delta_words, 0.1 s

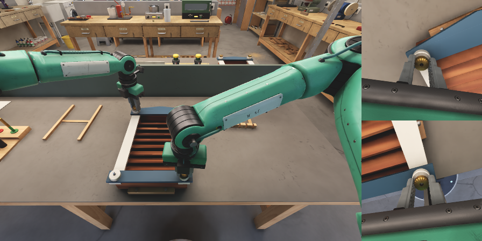R 11 441 224, 1 100 1, 100 -1 -10, 25. L -211 440 547, 1 100 0, 84 0 -55, 25. Base. Head 0 44. Camera 543, 0 70 72, 100 0 0

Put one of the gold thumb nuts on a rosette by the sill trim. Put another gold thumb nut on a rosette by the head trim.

R left 1 down 3 away 1 cw 29 close 25 L left 1 down 3 cw 28 close 25 B500500500
